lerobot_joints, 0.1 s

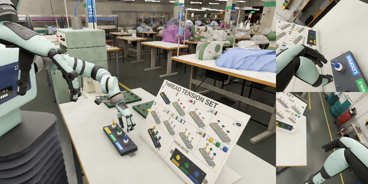R joints 106 95 -65 111 -117 98 -166, 468 -311 1224, 0 0 -100, 100 0 0, 81, tips 13 -10 103, 18 89 104, 3 90 105. L joints 52 50 -52 112 65 -74 57, 501 109 891, 3 -1 -100, -85 53 -4, 29, tips 12 -19 104, 21 -60 106, 5 -61 105. Torso joints 252. Base. Camera 663 -575 1336, -14 92 -37, 99 15 -1
{"right_j1.pos": 105.5, "right_j2.pos": 94.6, "right_j3.pos": -65.1, "right_j4.pos": 111.2, "right_j5.pos": -116.7, "right_j6.pos": 98.3, "right_j7.pos": -166.2, "right_grip.pos": 100, "right_thumb_x.pos": 12.6, "right_thumb_y.pos": -10.3, "right_thumb_z.pos": 103.3, "right_index_x.pos": 17.8, "right_index_y.pos": 89.0, "right_index_z.pos": 104.3, "right_middle_x.pos": 3.4, "right_middle_y.pos": 89.6, "right_middle_z.pos": 105.3, "left_j1.pos": 52.3, "left_j2.pos": 50.4, "left_j3.pos": -51.8, "left_j4.pos": 112.0, "left_j5.pos": 64.7, "left_j6.pos": -73.8, "left_j7.pos": 57.1, "left_grip.pos": 36, "left_thumb_x.pos": 12.2, "left_thumb_y.pos": -18.6, "left_thumb_z.pos": 104.4, "left_index_x.pos": 20.8, "left_index_y.pos": -60.1, "left_index_z.pos": 105.8, "left_middle_x.pos": 5.3, "left_middle_y.pos": -60.6, "left_middle_z.pos": 104.8, "t1.pos": 251.6, "forward.pos": 0.0, "left.pos": 0.0, "turn_left.pos": 0.0}

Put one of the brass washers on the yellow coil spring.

{"right_j1.pos": 105.5, "right_j2.pos": 94.6, "right_j3.pos": -65.1, "right_j4.pos": 111.2, "right_j5.pos": -116.7, "right_j6.pos": 98.3, "right_j7.pos": -166.2, "right_grip.pos": 100, "right_thumb_x.pos": 12.6, "right_thumb_y.pos": -10.3, "right_thumb_z.pos": 103.3, "right_index_x.pos": 17.8, "right_index_y.pos": 89.0, "right_index_z.pos": 104.3, "right_middle_x.pos": 3.4, "right_middle_y.pos": 89.6, "right_middle_z.pos": 105.3, "left_j1.pos": 49.0, "left_j2.pos": 57.3, "left_j3.pos": -49.0, "left_j4.pos": 115.7, "left_j5.pos": 65.1, "left_j6.pos": -74.6, "left_j7.pos": 61.9, "left_grip.pos": 38, "left_thumb_x.pos": 12.3, "left_thumb_y.pos": -17.2, "left_thumb_z.pos": 104.4, "left_index_x.pos": 19.8, "left_index_y.pos": -61.1, "left_index_z.pos": 104.8, "left_middle_x.pos": 5.3, "left_middle_y.pos": -60.7, "left_middle_z.pos": 104.8, "t1.pos": 251.6, "forward.pos": 0.1, "left.pos": 0.0, "turn_left.pos": 0.0}
